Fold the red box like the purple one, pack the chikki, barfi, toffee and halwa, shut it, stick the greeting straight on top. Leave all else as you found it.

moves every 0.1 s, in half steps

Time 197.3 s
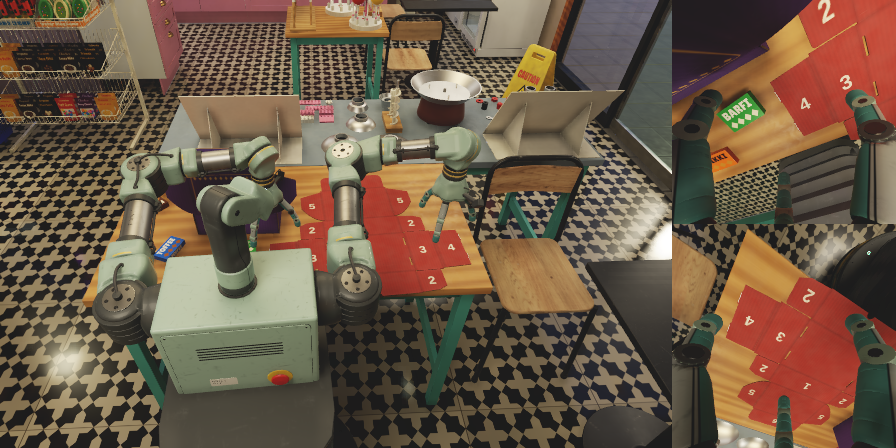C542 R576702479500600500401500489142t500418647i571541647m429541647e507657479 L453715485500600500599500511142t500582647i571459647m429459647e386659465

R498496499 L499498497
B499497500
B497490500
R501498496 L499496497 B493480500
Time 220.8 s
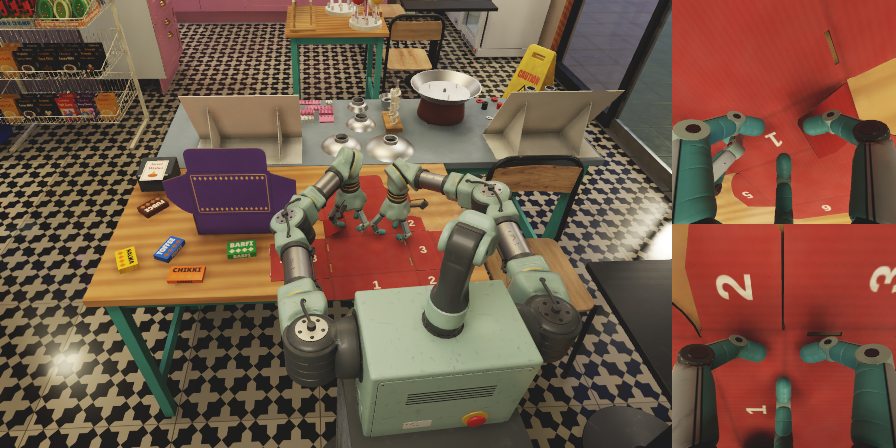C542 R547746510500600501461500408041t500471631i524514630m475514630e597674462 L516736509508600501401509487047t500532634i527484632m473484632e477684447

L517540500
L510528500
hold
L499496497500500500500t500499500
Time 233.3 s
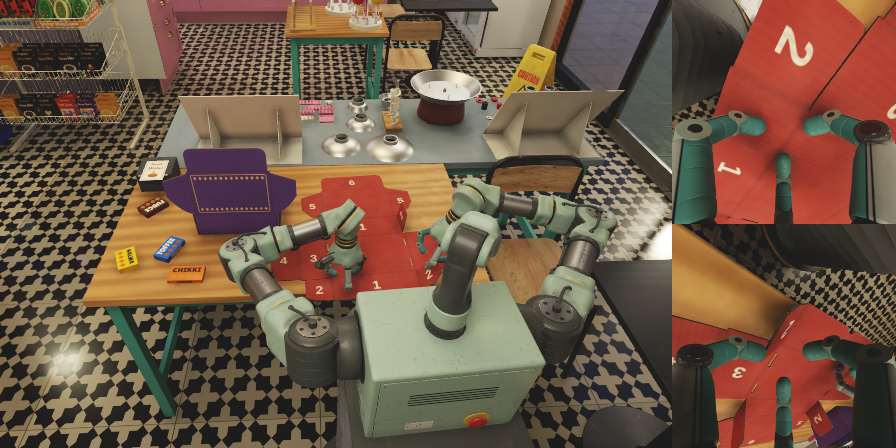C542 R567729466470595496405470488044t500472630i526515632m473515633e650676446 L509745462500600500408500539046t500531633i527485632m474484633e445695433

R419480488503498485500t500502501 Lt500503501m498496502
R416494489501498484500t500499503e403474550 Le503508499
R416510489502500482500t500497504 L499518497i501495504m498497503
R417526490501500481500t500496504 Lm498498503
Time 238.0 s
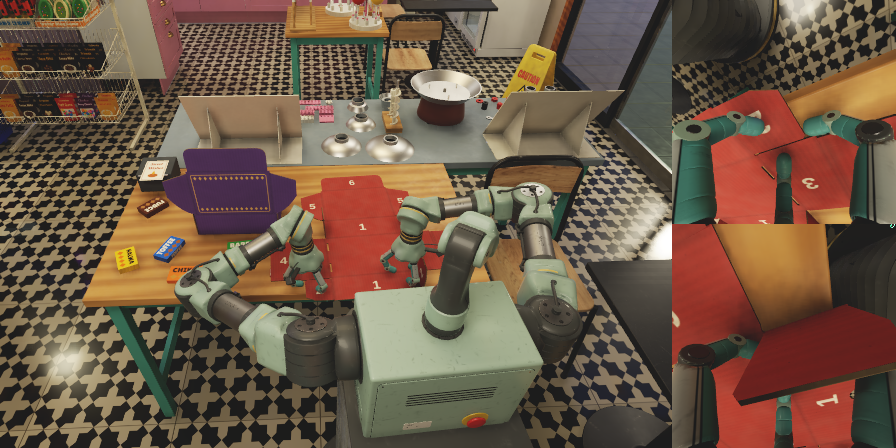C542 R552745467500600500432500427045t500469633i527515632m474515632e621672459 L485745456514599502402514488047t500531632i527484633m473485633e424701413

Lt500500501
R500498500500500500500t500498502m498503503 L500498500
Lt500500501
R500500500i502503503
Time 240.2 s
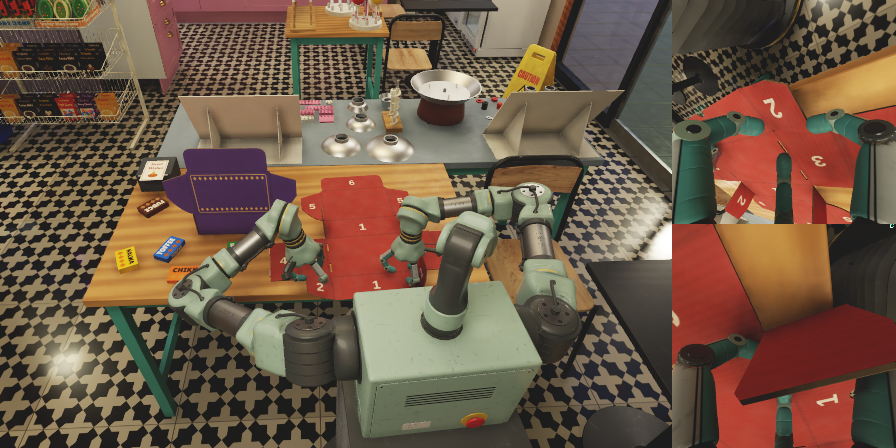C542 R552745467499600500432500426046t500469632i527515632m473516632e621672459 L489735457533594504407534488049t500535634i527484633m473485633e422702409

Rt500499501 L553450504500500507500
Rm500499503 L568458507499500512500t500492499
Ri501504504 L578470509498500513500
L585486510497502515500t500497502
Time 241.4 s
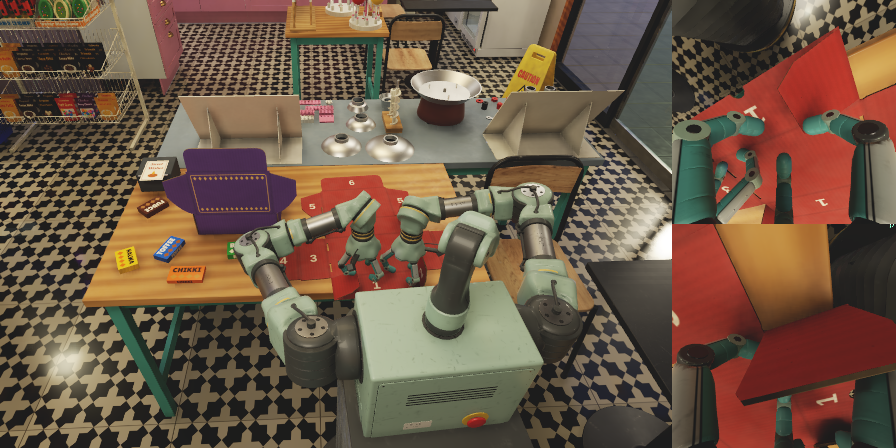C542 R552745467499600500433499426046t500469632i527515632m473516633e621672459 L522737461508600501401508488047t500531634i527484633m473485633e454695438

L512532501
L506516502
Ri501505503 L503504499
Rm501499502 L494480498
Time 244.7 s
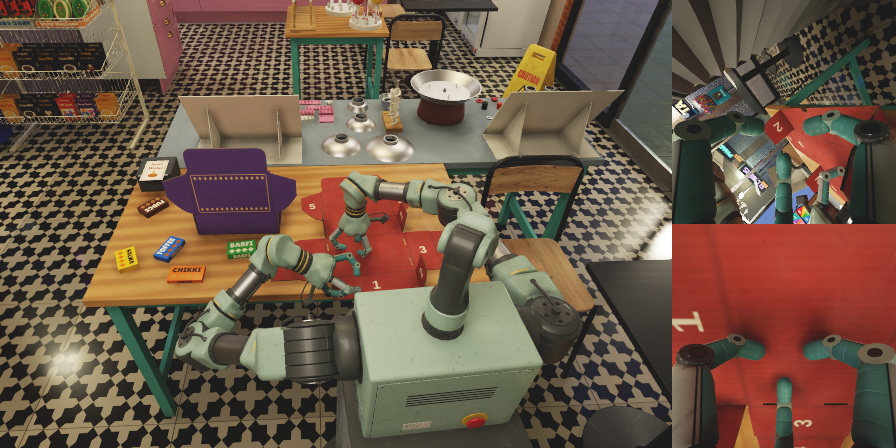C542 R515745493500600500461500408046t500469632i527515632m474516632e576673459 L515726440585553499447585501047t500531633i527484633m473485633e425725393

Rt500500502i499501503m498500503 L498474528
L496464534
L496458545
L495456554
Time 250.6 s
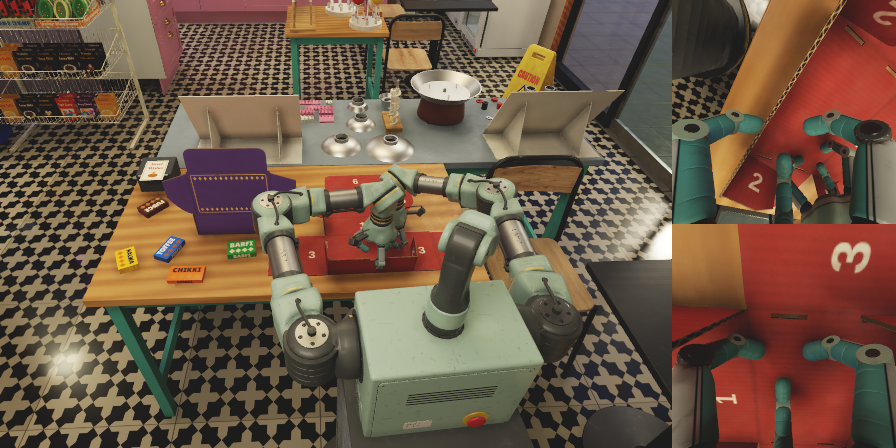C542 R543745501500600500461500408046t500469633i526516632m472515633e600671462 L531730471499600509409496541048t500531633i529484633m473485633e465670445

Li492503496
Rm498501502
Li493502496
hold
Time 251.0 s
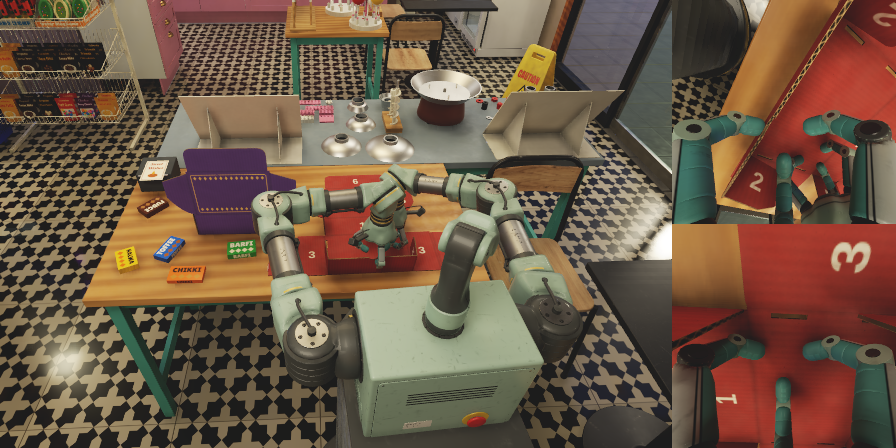C542 R543745501500600500461500408046t500469633i526516632m473515633e600671462 L531729471499600509409495541046t500531633i527485632m473485633e465670445

Rt500500502i502500503 L501496503498500499500t500502502i497500502m496498504
Ri502500502 L496494509491502499500t500506508i505495514m489494514
L489494519484504499500t500520513i510492514m486492511
L488496521484504499500t500523510i519488511m482490508
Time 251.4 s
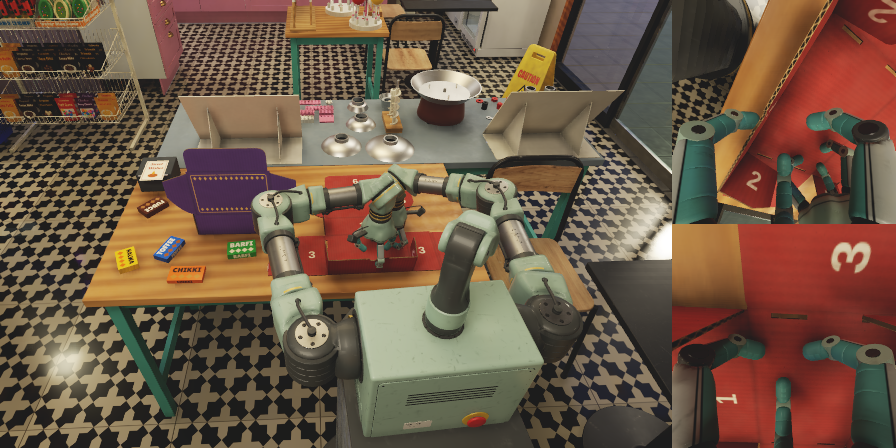C542 R543745501500600500461500408046t500469633i526516633m473515633e600671462 L530729472500600504409498542067t500540642i535478644m463479644e465670445

L492496516i519489505m487492503
Ri503499502m499501501 L493496510i516493502
Rm499501502 L494494505i509498500
L494494505t500502500
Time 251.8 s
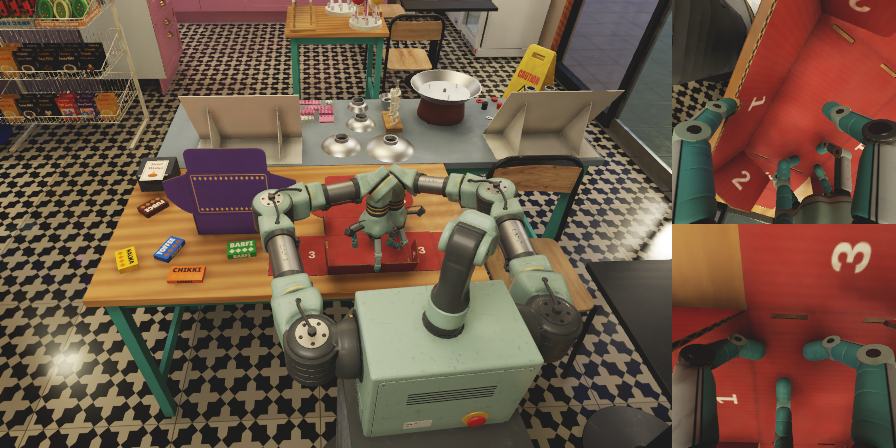C542 R543745501500600500461500408046t500469633i526516632m473515633e600671462 L529728474501600500410501543105t500556646i557465649m451471647e465669445

L496494507i499503500
L496498507i496504500m499500500
L496502507i493505499
Rm499502502 L494508508i492506499
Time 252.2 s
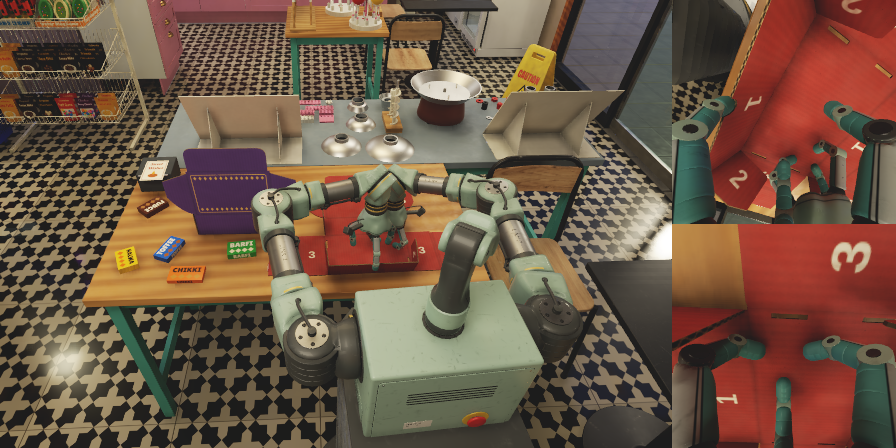C542 R543745501500600500461500408046t500469633i526516632m473515633e600671462 L528728476500600500410500543106t500558647i558466647m450471647e465669445

L494514508i491506499
Ri504499503 L494522508499500502500i491507500
L497528508497500501500i491506500
L500534510496500499500i492506500
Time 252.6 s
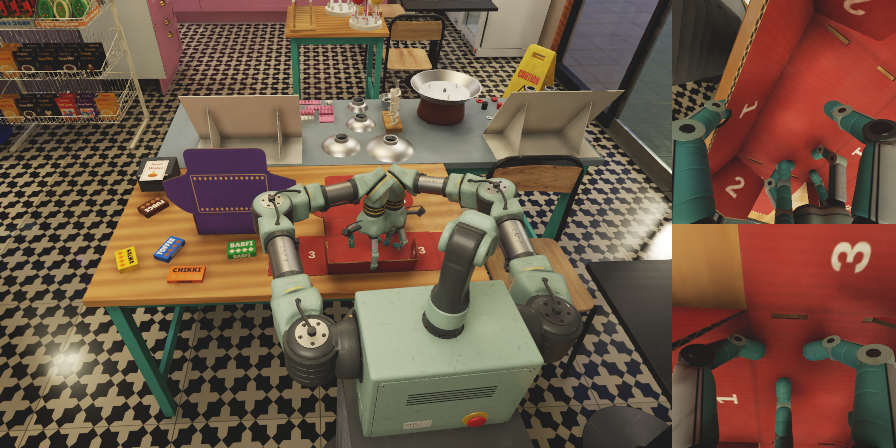C542 R543745501500600500461500408046t500469633i526516632m473515633e600671462 L527731476500600499410500543103t500558647i554469646m450471647e465671445

L500540510496500499500i491506500
Ri504498503 L500544510496500499500
L499548509496502499500i492504501
Rt500499502 L499546509i493503501
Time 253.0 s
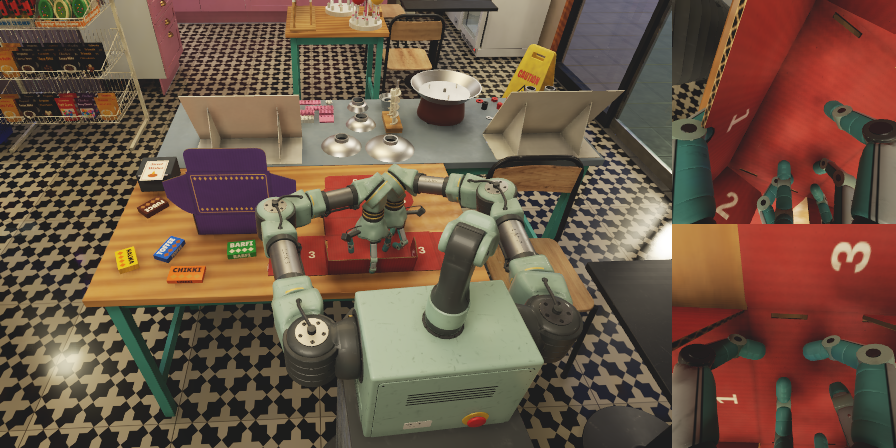C542 R543745501500600500460500408046t500469633i526516633m473515633e600671462 L527739478501600495410502543099t500558647i549473646m450471647e466676445

R503516495i505498502 L500542507
R503496495 L500530507
R502476497t500499501 Li494503502
R501472498m500502501
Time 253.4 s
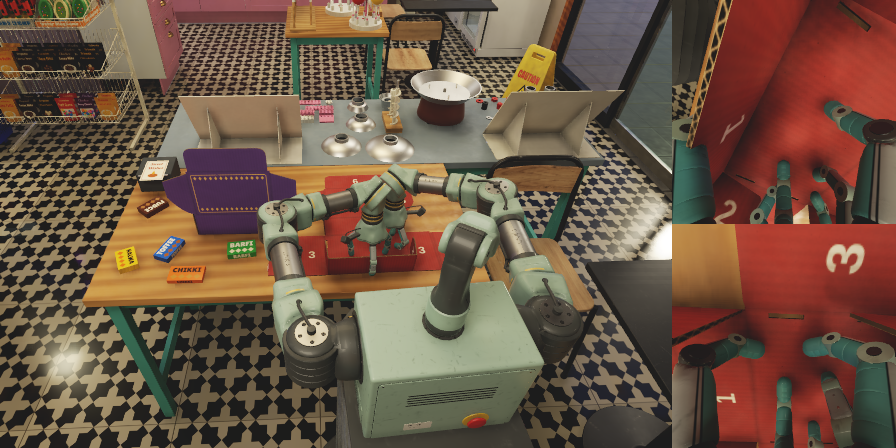C542 R544744500500600500461500408049t500468634i530514634m472517634e600671462 L527741479501600495410504544100t500558647i551472645m451471646e467677445

R499478502t500500499i498501499m501499499 L498526503501500503500i493502502
Ri496502498
R500496500t500501499 Li492502502m497500500
Rm500499499
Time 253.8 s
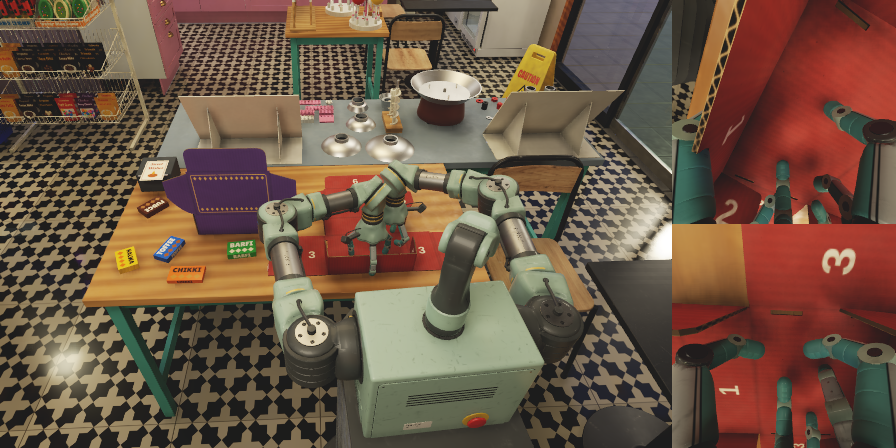C542 R543741500500600500461500408047t500469633i528515633m473516633e600669461 L527741479501600495410503544098t500558646i549472647m452470646e467677445

Rt500500499 Lm496501501
Li496502501
Li497501501m495502502
R502498501t500502500i497498500m503498500 Li498501501
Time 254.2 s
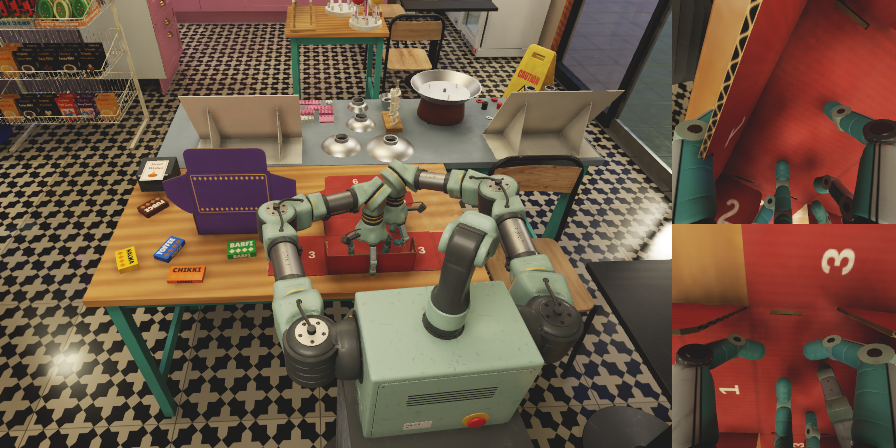C542 R543741500500600500461500408046t500469632i527516632m473515633e600669461 L527741479501600497410502544097t500558646i547472647m452470646e467678445

R503478499t500510500i491495500m509495500 Li498501500m494502501
R504452501t500502499i495497498m505497498 Li499500500m493502501
R506420502t500502500i499499500m502499500 Lm492502501
R508402506499502502500t500503500i497498500m503499500 Li499500500
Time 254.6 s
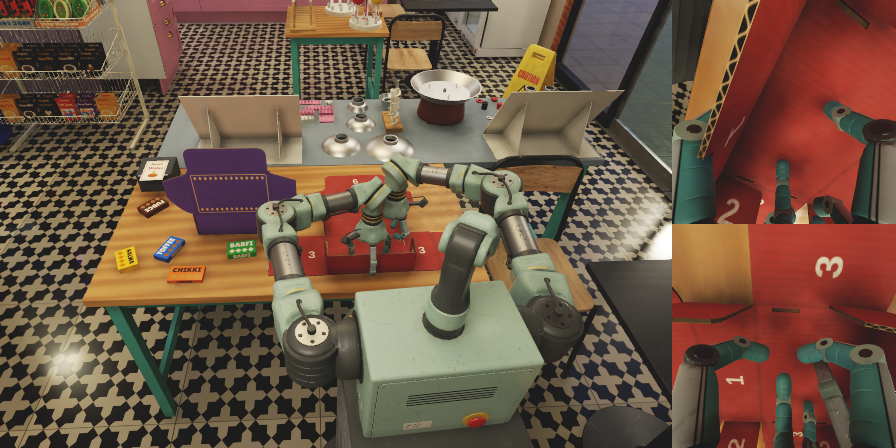C542 R544734501500600500461500408034t500473632i521512632m479512632e601664461 L527741479501600497410503544097t500558646i548472647m453470646e466678445

R508406520496518509500i497498501 Lt500501501i500501500m491502501
R506424538491538520500t500504500 Li500501500
R503454555484558530500t500504497i493496496m507496496 L499524502493498503500m490502501
R502476564483568536500t500501500i499500500m501499500 L499524502492498502500i499500500
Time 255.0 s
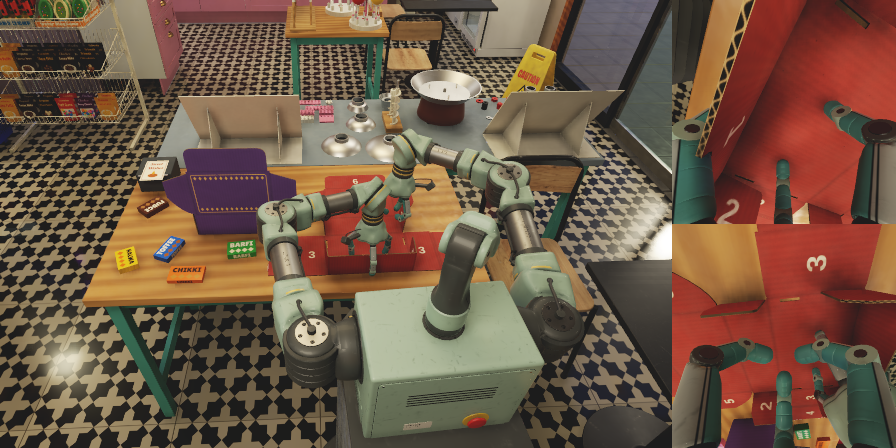C542 R545719506489599496444491418025t500479632i517510632m483510632e602659460 L527741479501600497410502544098t500558647i550472647m452471647e467678445

R502490569481574538500t500502499i495497498m505497498 L498524503489498502500i499500500m489502500
R500494568481576538500t500499502i502501502m497501502 L496524502489500502500m488502500
R499494569480576540500 L497524501489500502500i499500500
R498494567482576541500t500499501m497502502 L497524501489498502500t500501500
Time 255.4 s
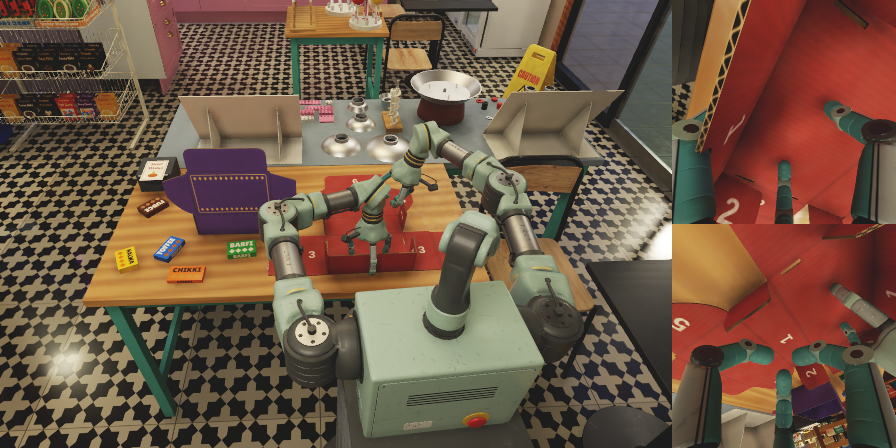C542 R544718517466594495420469449022t500480632i516509631m484509631e602665461 L527741479501600495410503544100t500558647i550471647m450472647e467677446

R498494567483574539500i502501501 L498524499489498502500i499500500
R499496565483574539500 L497524498
R499502565482574541500
R499516562484570545500 Lt500499500m491500500
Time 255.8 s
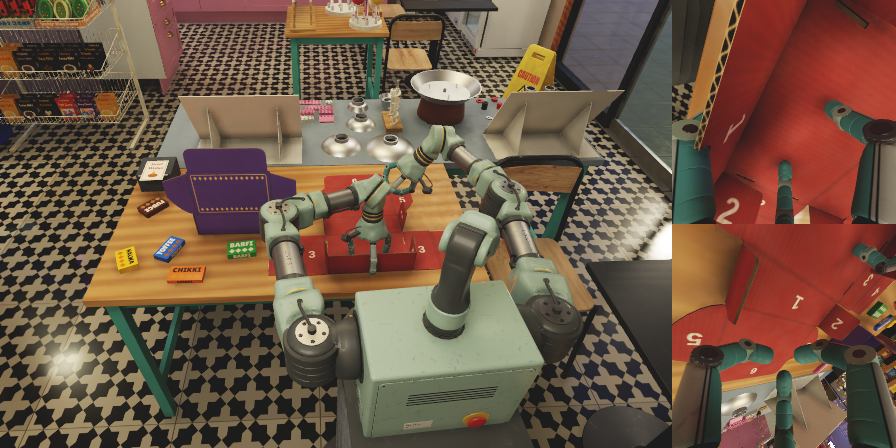C542 R543716531442581508419442499026t500479632i518510633m482511633e605672461 L527741480501600493410504544101t500559647i550471646m449472646e468677446

R499550548491550545500 L497524498492498502500
R503582531499526540500
R504586512504508529500 Lm492499500
R505566503505502518500
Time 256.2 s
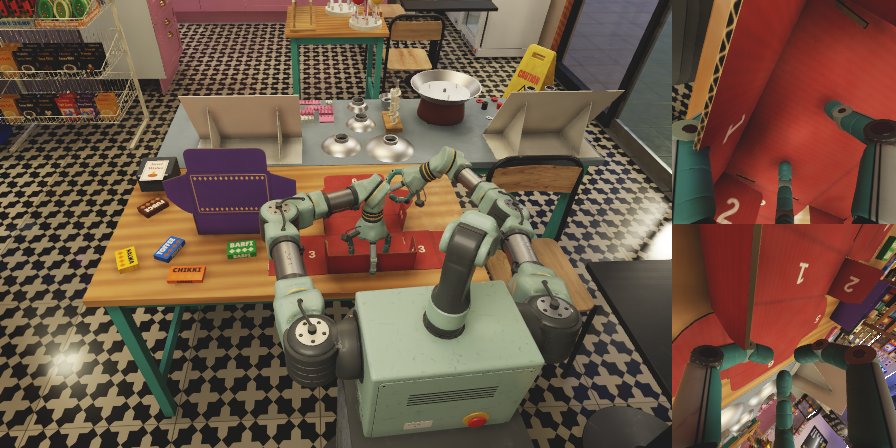C542 R543728538426565520438424518026t500479633i518510633m482511633e609687460 L527741480502600493410505544101t500559646i550470646m449472646e468677446

R501536491509498508500 L496524495m493499501
R500512478512494503500
R501480462518486505500 Lm493499501
R503452453522482510500
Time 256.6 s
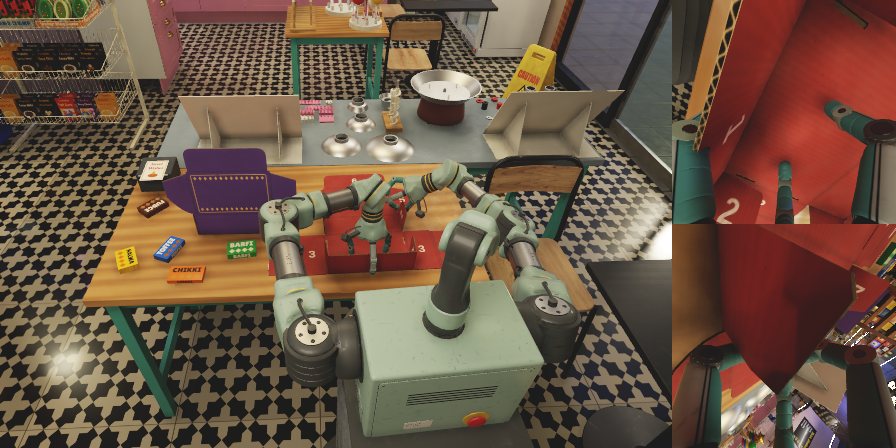C542 R543731536423560522441420510026t500479632i518510633m482511633e616693458 L527741480502600493410505544101t500558646i550470646m449472647e468677446

R504440445524478514500 Li498502501m494498501
R504444437525476512500
R504452426528474512500
R506460417532470510500 Lt500499501
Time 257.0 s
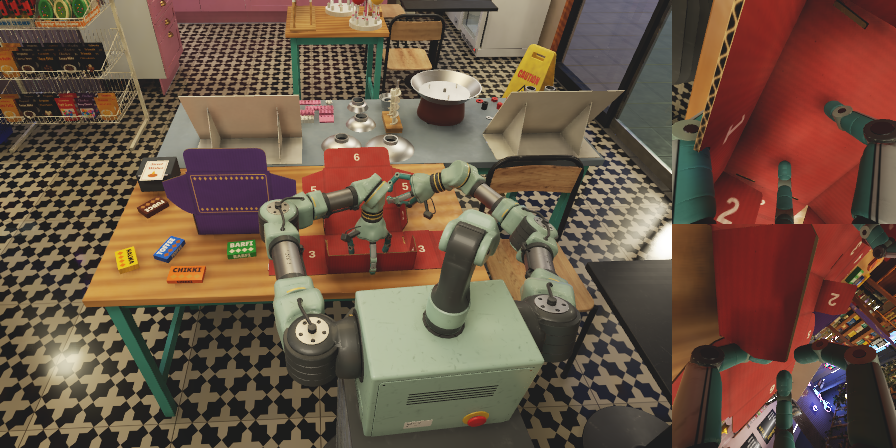C542 R544721526415550520448416486026t500479632i518510633m482511633e629695453 L527741480502600493410505544101t500558646i550471647m449472647e467677446

R508472406540464513500
R511482401548456515500 Lm494498500
R514494401550454519500 Li499502500
R515502406547456520500t500498501 Lm495497500
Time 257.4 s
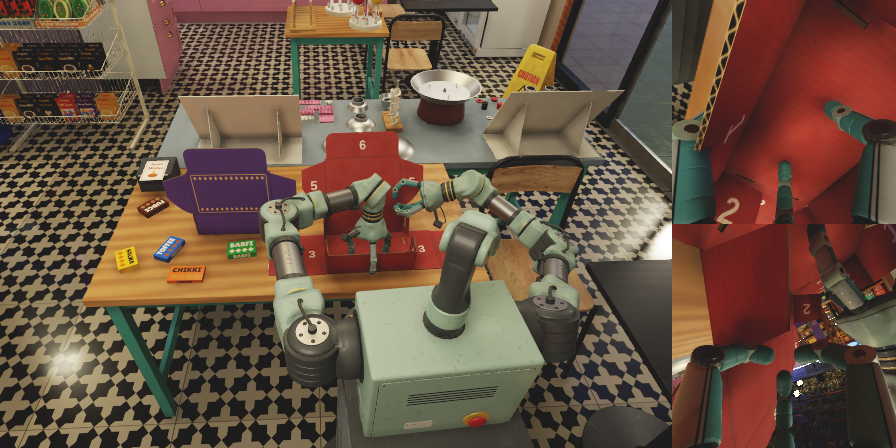C542 R546716510408537510462422451025t500480632i518510633m482511633e641702446 L527741480502600493410504544101t500558647i550471647m449472647e468677446

R515512414543460519500
R514516425536464517500
R509516448524476511500
R504508473510488507500 Li499501500
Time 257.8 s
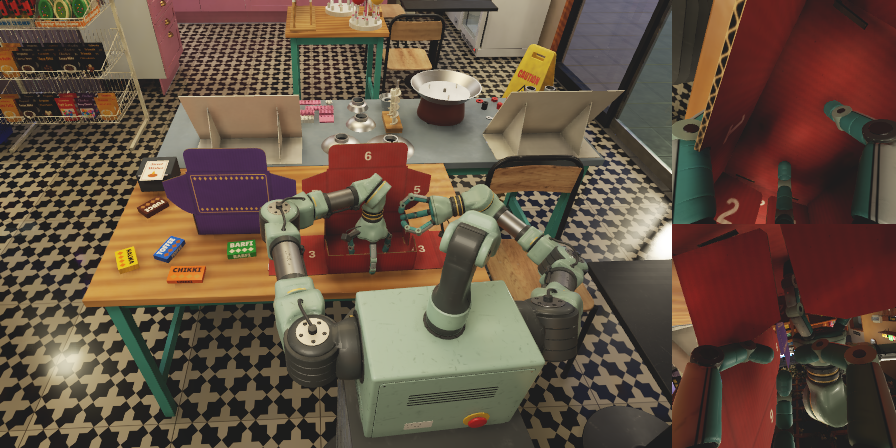C542 R549717496404527498483434427026t500479633i518510633m482511633e646709440 L527741480501600493410504543100t500558647i550472647m449471646e468677446

hold
Lm496497500
R497504498 L497524493i499500500
Rt500496500i503502500m497501500
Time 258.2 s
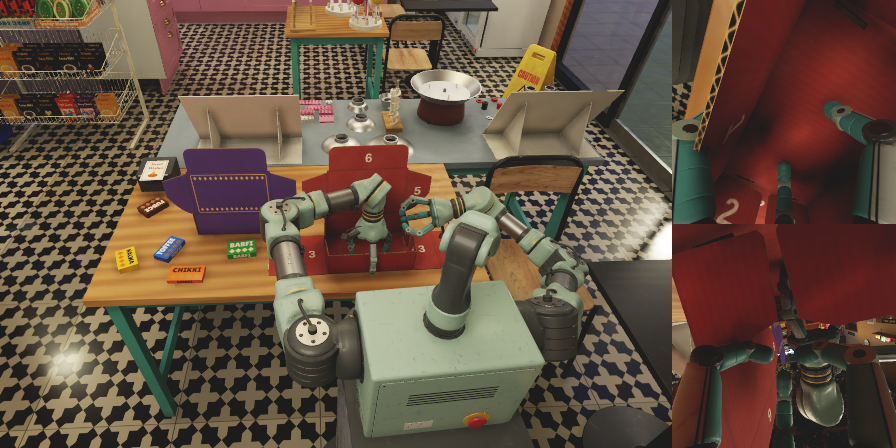C542 R549717495403526497485435426026t500479633i518510633m482511633e646709439 L527741480501600493410504543101t500558647i550471646m449471646e468677446

Rt500494500m496502500 L497522493487500501500m496497501
R497504498498498499500t500494500i503502500 L496522495483500500500
R500512493506492499500t500494501 L496522495481500499500i499501501m497497501
R503520485516486501500
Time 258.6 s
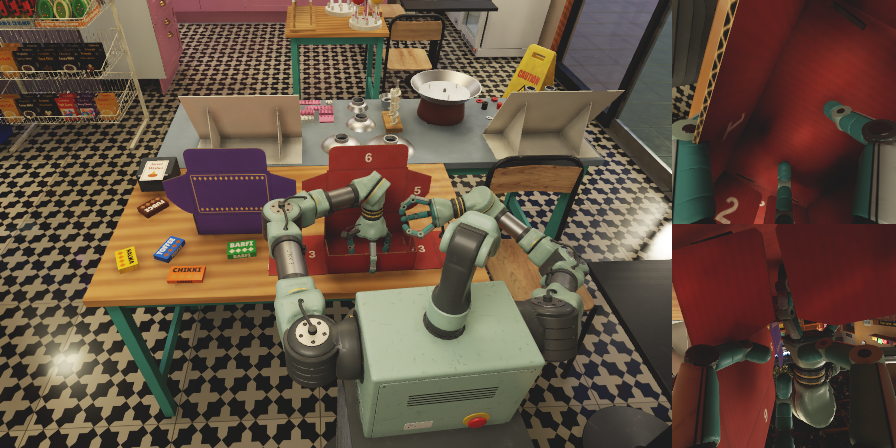C542 R550717494404526495487437423033t500476632i521512633m478512633e646709440 L527741480502599489410506543101t500558647i551471647m449471646e469677446

R504526483525484502500 L497524493m497497501
R503528485532486502500t500495502
R501524491523490501500 Lm498497501
L497522493i498501500
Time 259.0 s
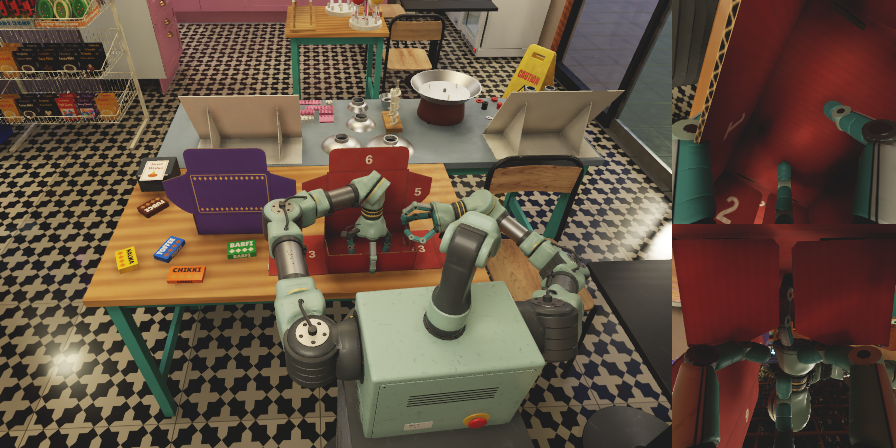C542 R551719491404526493494452412033t500475632i519513632m478513633e646711438 L527741480502599489410506543101t500558647i551471647m449471646e469677446

R498516499500498500500t500495502 L498496492
Ri504499501 L498466492i498501500
Ri505498501 L498432492t500501500m499497501
Ri505498501 L502404494i501500500m502501500
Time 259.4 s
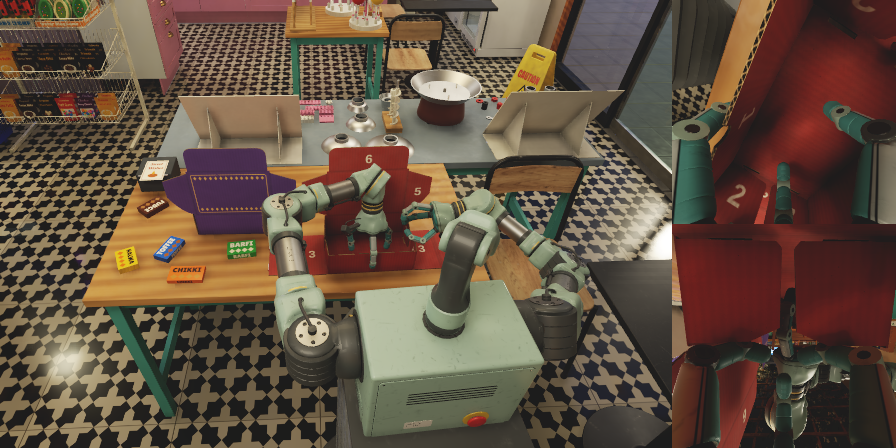C542 R551719492404526493494453412033t500476632i519514632m478513633e647711438 L527733479501599485410508543102t500558647i549472647m447468647e470673446

Ri506497501 L500396493m503502500
L499396494
Rt500495502i507497501 L486408495m502502500
L475424498
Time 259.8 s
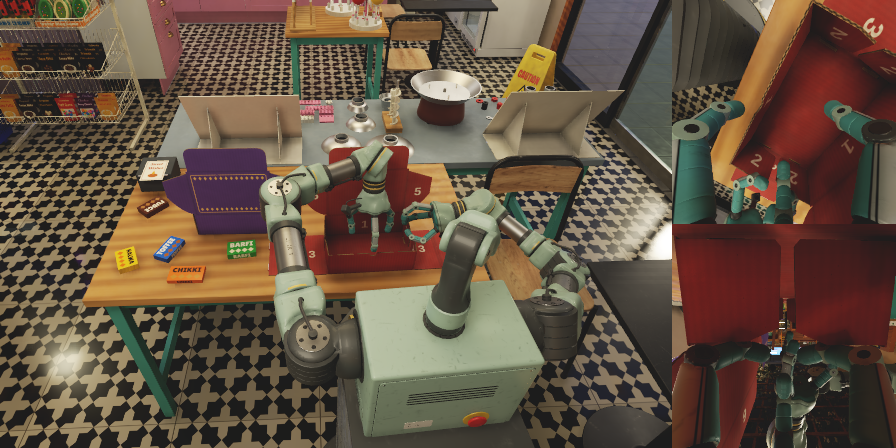C542 R551719492404526492494453412033t500475632i519513632m478513633e647711438 L526716479501599485410508543100t500558647i550472647m449470647e470661446

L474452499
Ri508498502
hold
Rt500495502i508498502 L498498499
hold
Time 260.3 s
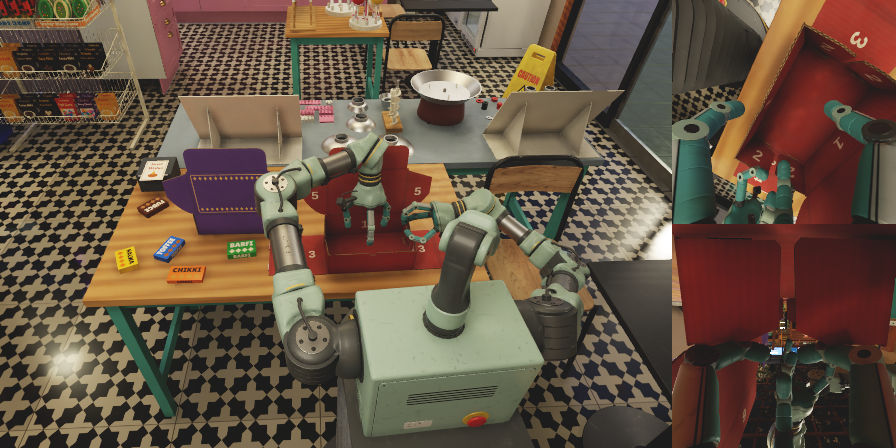C542 R551719492404527492494453412034t500475633i520513632m478513633e647710438 L524711479501599485410508543100t500558647i550472647m450471647e468656444

Ri508498501
Ri509498501
Rt500496502
Ri509498502 L497500498
hold
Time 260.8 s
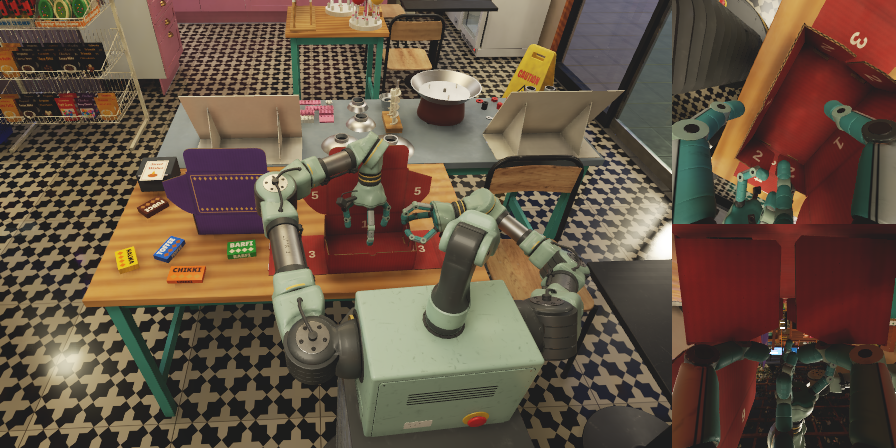C542 R551719492404527492494453412034t500474633i521512632m478513633e647710438 L524711479501599485410508543100t500558647i550472647m450471647e467656444

hold
hold
R495518497t500497501i509498502 L474500499t500497500i497501500m502501500
L448502498t500489500i490505500m509505500
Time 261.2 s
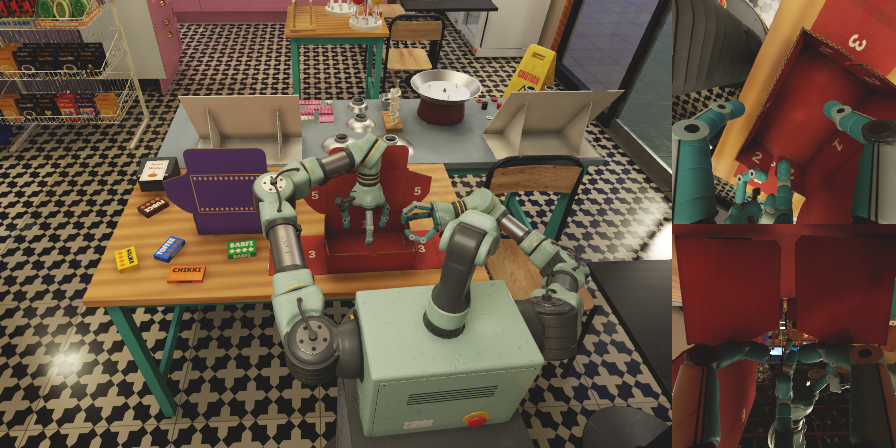C542 R551719492404527492494452412034t500474633i521512632m478513633e647710438 L521712478501599485410508543097t500556647i549472647m451472647e467656444

R492518497 L419504498t500489500i490506500m509505500
R491518496t500497501 L403506497t500491499i490506498m510506499
R491518496t500497500 L393506498t500495500i490506492m510506494
R492518497 L389506497t500491493i490506489m510506490
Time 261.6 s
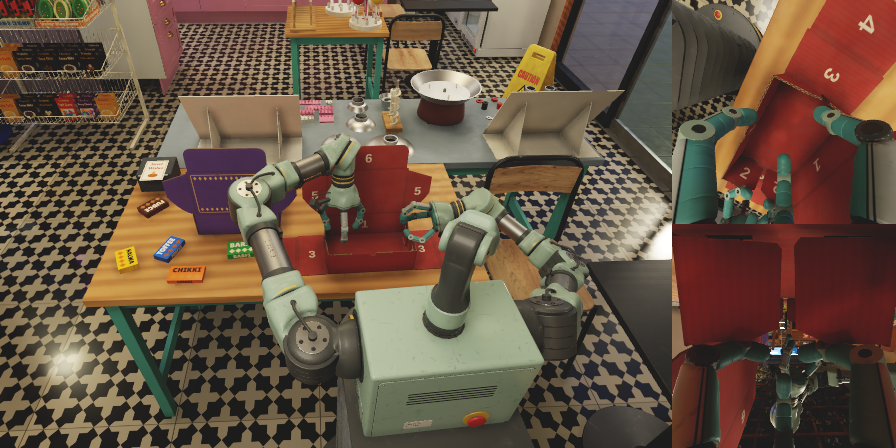C542 R550719492404527492494452412034t500475633i521512633m478513633e646710439 L504713478502599485410508543068t500545646i534480642m465480644e454657439

R493518496 L387508499500498500500t500489489i491505489m511506488
R493518496 L387512499502494501500t500488487i496502494m504502494
R493518496 L389520500503486499500t500495494i497502496m503502495
R493518496i509498502 L392528499504478498500t500500499
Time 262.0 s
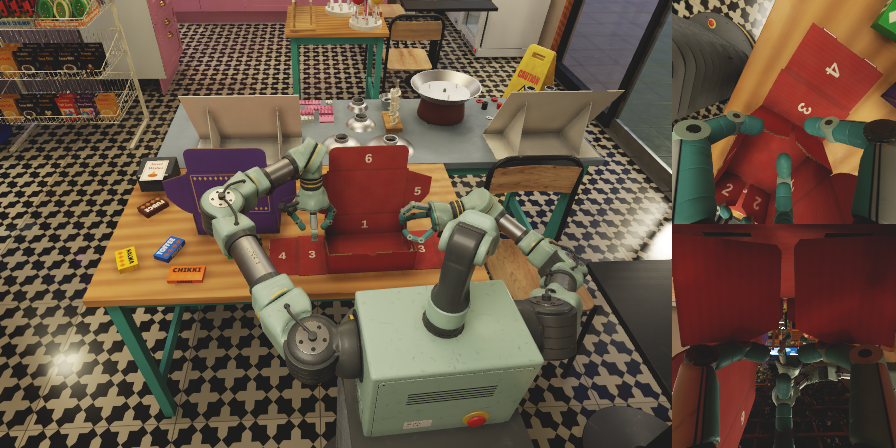C542 R549719492404527492494452412034t500475632i521512633m478513633e646710439 L484716478503599486408508538049t500533634i527484633m472484634e440657432

R493518496 L397540503506468495500
R493518496 L400550505509458494500t500499498
R492518494 L409560506512452493500t500498500i498501500m502501499
R493518496 L416568506512450493500t500495499i493504497m507504497
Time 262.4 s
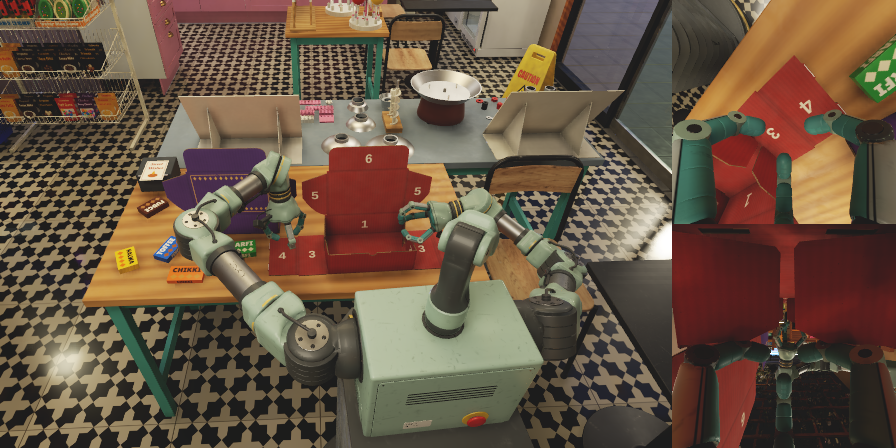C542 R548719492404527492494452412034t500475632i521512633m478513633e646711439 L468724479509599492402510517047t500533634i527485632m473485632e428665423

R493518496 L432578504512454493500t500498499i500499500m500500501
R495516497 L445582503509462494500m498499501
R493516496 L466576501505476496500t500501499i504498502
L482560502504488498500
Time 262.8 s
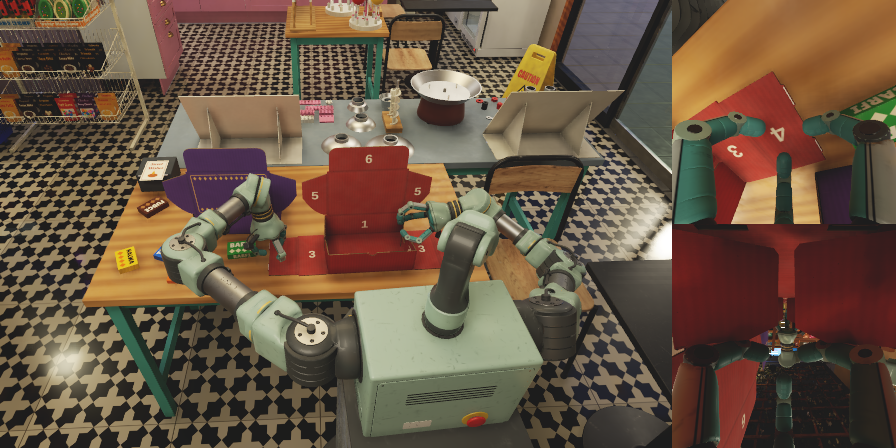C542 R547719492404527492494452412035t500474632i522512633m478513633e645711439 L456740480514599500401514493045t500531633i526485632m474485633e421676416

Rt500498502 L496536499
R498516496t500499501
Rt500499501
L503498499
hold
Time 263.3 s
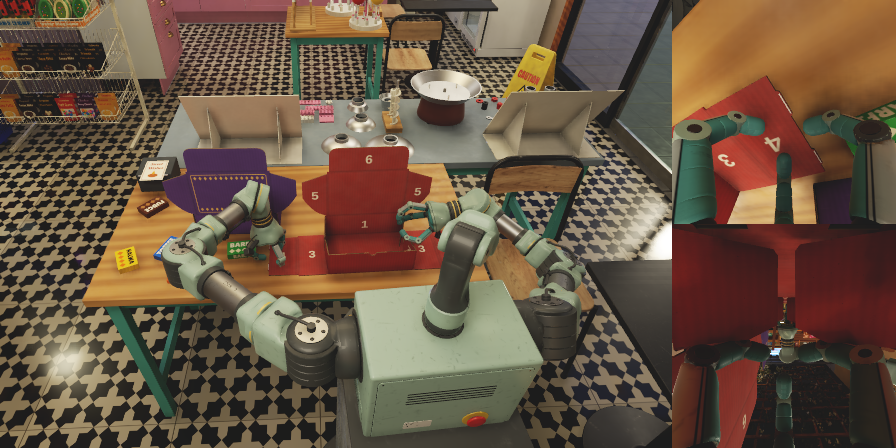C542 R547719492404527492494452412034t500474633i521512633m478513633e645711439 L456743480514599501401514492046t500531633i527485633m473485633e420679415

hold
Ri509497501
Rt500499500 L503496499
L506496499
Ri509498501
hold
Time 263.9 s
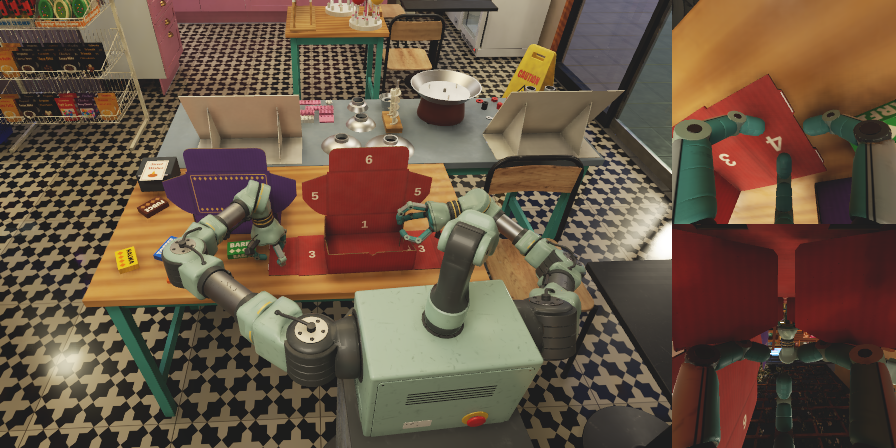C542 R547719492404527492494452412034t500475633i521512632m478513633e645711439 L457743480514599501401514492046t500531633i527485633m473485633e421679415

hold
L501506498
L502512497
L506512499
L510506500
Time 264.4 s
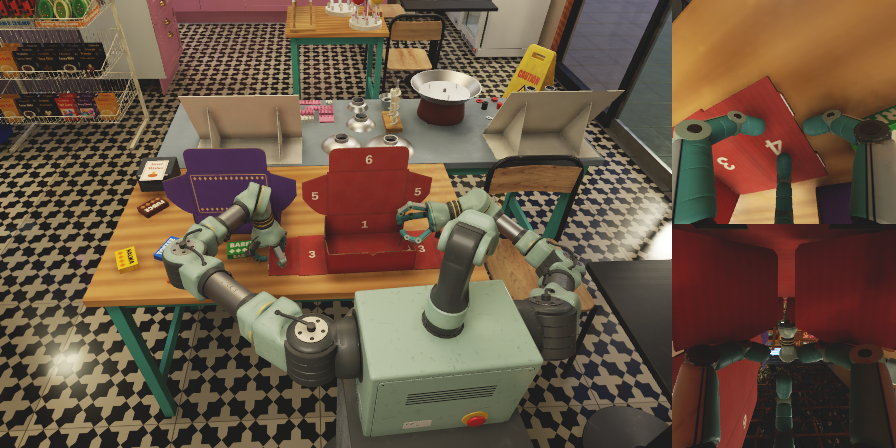C542 R547719492404527492494452412034t500475633i521512632m478513633e645711439 L457745480514599501401514492046t500531632i527485633m473485633e421680415

L513502499
Ri510499502 L513502499
L511500498499500497500
L508498498499500494500
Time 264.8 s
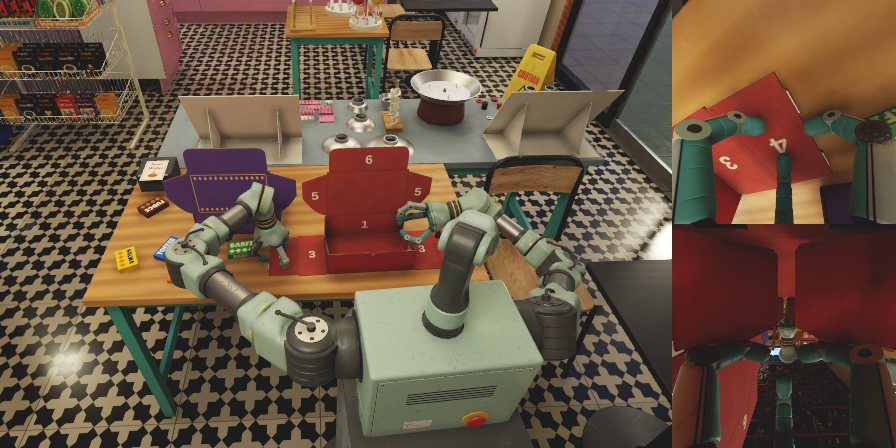C542 R547719492404527492494452412034t500475633i521512632m478513633e645711439 L459745480514599501401514492047t500532632i527485633m473485633e421680416

L508494498501500488500
L506488499501500481500t500498500
Rt500499501 L504480498502500472500t500497500
L501470498502500465500
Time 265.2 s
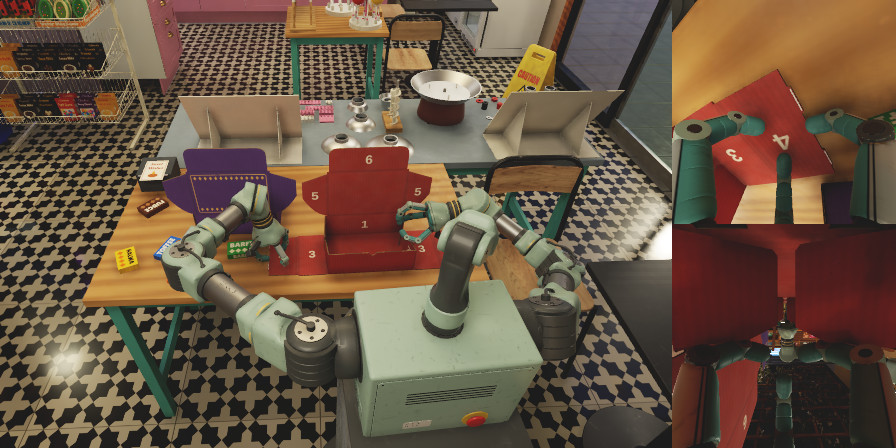C542 R547719492404527492494452413034t500475633i521512632m478513633e645711439 L459743480524597502403524492048t500534634i527485633m473485633e420681414

L504458498504500462500t500495499
Rt500499500 L508450498503500461500t500494498
L514444500503500461500t500493498
L518444502504500459500t500495498
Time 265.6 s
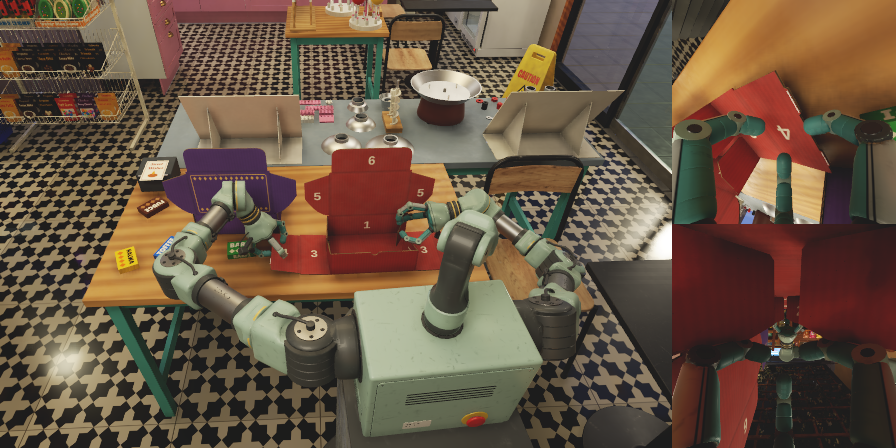C542 R547719491404527492494452412035t500476632i524513633m478513633e645711439 L460735480546589504411546492047t500532633i527485633m473485633e417682410

L524450504504500455500
Ri506498502 L529456507503500449500
Rt500498501i506498501 L529464507504500445500t500496499
Ri505498501 L526472508505500443500
